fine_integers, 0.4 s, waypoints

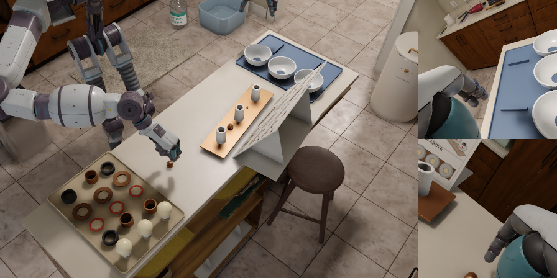R 752 -136 72, -1 0 -100, 93 36 -1, 17, tips 22 32 153, 23 84 155, 9 54 93. L 381 612 194, 1 0 -100, -70 -71 0, 119, tips 22 14 152, 34 -130 153, 9 -130 155. Camera 1557 -551 1267, -50 38 -78, 60 80 0
75187,-13626,7246,-17675,-25823,58,1679,2176,3209,15286,2263,8424,15490,882,5433,9289,38146,61218,19422,29043,-11948,97,11900,2187,1351,15159,3390,-13011,15345,871,-12977,15479

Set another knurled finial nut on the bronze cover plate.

75149,-13137,2016,-17675,-25842,35,1720,2199,3238,15292,2269,8361,15482,879,5441,9308,38200,61218,19407,29040,-11949,93,11900,2181,1359,15155,3312,-12960,15334,867,-12994,15477
